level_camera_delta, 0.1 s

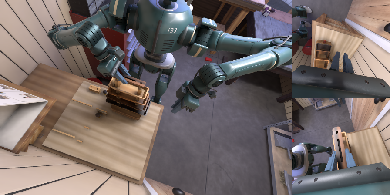R -28 480 314, 54 82 -18, -32 0 -95, 25. L 186 513 199, -29 93 -20, -17 -26 -95, 12. Base. Camera 828, 11 90 43, 99 -12 0

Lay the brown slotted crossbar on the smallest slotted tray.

R500505501500500500475 L500500500 B500500500
